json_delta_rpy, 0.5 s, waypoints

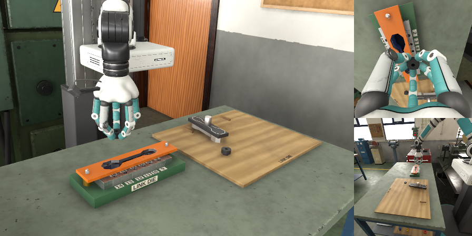R 513 -286 121, -1 1 -100, -40 92 1, 24, tips 0 -21 145, 19 -6 145, 12 16 146, -11 15 146, -18 -6 146. Base. Camera 1150 -684 457, -68 64 -36, 67 74 6

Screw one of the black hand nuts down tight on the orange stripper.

{"arm": {"position": {"x": 34.0, "y": -100.1, "z": -19.3}, "rotation": {"roll": -0.3, "pitch": -0.4, "yaw": 16.0}, "grip": 0.05, "thumb": {"thumb_x": 0.0, "thumb_y": 8.5, "thumb_z": -4.0}, "index": {"index_x": -11.8, "index_y": 3.8, "index_z": -6.1}, "middle": {"middle_x": -6.9, "middle_y": -10.1, "middle_z": -6.0}, "ring": {"ring_x": 6.0, "ring_y": -10.8, "ring_z": -6.0}, "little": {"little_x": 12.6, "little_y": 5.0, "little_z": -6.7}}, "base": {"forward": -0.2, "left": 0.1, "turn_left": 0.0}}
